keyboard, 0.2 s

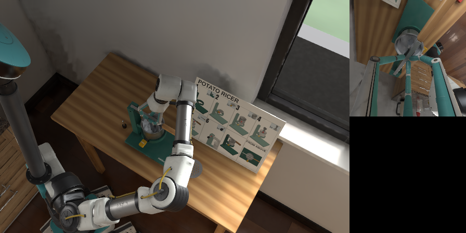R -116 1257 687, -28 95 11, -53 -6 -85, 10, tips 0 -15 198, 7 7 198, -8 7 198. Base. Camera 1500, -1 88 48, 100 1 0

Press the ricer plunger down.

> z14 thumb 0 -1 1 index 3 2 0 middle -1 1 0
